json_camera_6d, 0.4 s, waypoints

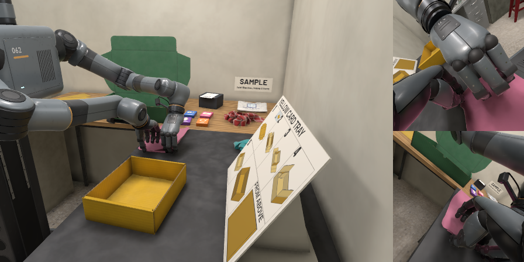R -193 50 1038, 2 86 51, 20 -50 84, 44, tips 17 17 124, 26 77 124, 6 77 124, -15 77 121. L -106 68 1022, 0 91 41, 21 -40 89, 0, tips 18 -39 124, 24 -51 125, 6 -51 126, -13 -47 121. Base. Camera 444, 1 -93 -35
{"right": {"position": [-0.193, 0.050, 1.038], "rotation": [-0.979, -0.082, 0.184, 0.200, -0.500, 0.843], "gripper": 0.044, "thumb": [0.017, 0.017, 0.124], "index": [0.026, 0.077, 0.124], "middle": [0.006, 0.077, 0.124], "ring": [-0.015, 0.077, 0.121]}, "left": {"position": [-0.106, 0.068, 1.022], "rotation": [-0.978, -0.083, 0.189, 0.207, -0.403, 0.892], "gripper": 0.000, "thumb": [0.018, -0.039, 0.124], "index": [0.024, -0.051, 0.125], "middle": [0.006, -0.051, 0.126], "ring": [-0.013, -0.047, 0.121]}, "base": [0.000, 0.000, 0.000]}

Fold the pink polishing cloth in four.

{"right": {"position": [-0.193, 0.058, 1.041], "rotation": [-0.979, -0.083, 0.184, 0.200, -0.499, 0.843], "gripper": 0.044, "thumb": [0.017, 0.016, 0.123], "index": [0.026, 0.077, 0.124], "middle": [0.006, 0.077, 0.124], "ring": [-0.016, 0.077, 0.121]}, "left": {"position": [-0.106, 0.071, 1.024], "rotation": [-0.979, -0.085, 0.188, 0.206, -0.404, 0.891], "gripper": 0.000, "thumb": [0.020, -0.066, 0.111], "index": [0.023, -0.036, 0.118], "middle": [0.006, -0.040, 0.121], "ring": [-0.013, -0.047, 0.121]}, "base": [0.000, 0.000, 0.000]}
